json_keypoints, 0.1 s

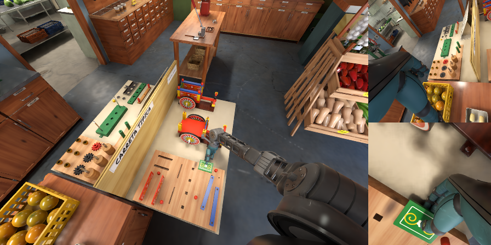R 311 -394 885, -38 81 -45, 18 -41 -89, 21, tips 15 29 125, 23 65 126, 6 64 125, -10 40 66. L 420 401 1542, 0 0 -100, -88 47 0, 96, tips 15 12 123, 21 -106 124, 4 -106 125, -13 -107 122. Base. Head -48 55. Camera 209 -54 1806, 39 -43 -81, -74 -67 0
{"right": {"points": [357.3, -490.9, 939.1, 307.8, -385.6, 903.4, 315.1, -402.4, 867.0], "thumb": [15.1, 28.7, 124.5], "index": [23.5, 64.8, 125.7], "middle": [5.9, 64.2, 125.4], "ring": [-9.9, 40.3, 66.0]}, "left": {"points": [420.1, 401.6, 1661.6, 369.0, 428.7, 1541.5, 471.1, 373.6, 1541.7], "thumb": [15.1, 12.0, 123.1], "index": [21.1, -105.7, 124.2], "middle": [4.0, -106.2, 125.3], "ring": [-12.5, -106.9, 121.5]}, "base": [0.0, 0.0, 0.000], "head": [-0.830, 0.952]}

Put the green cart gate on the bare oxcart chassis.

{"right": {"points": [357.3, -490.6, 938.7, 308.7, -387.4, 898.6, 314.2, -399.9, 871.4], "thumb": [15.1, 34.7, 124.5], "index": [23.5, 58.8, 125.8], "middle": [5.9, 59.2, 125.4], "ring": [-9.9, 40.3, 66.1]}, "left": {"points": [419.9, 401.8, 1661.3, 368.8, 428.9, 1541.3, 470.9, 373.8, 1541.4]}, "base": [0.1, 0.0, 0.000]}
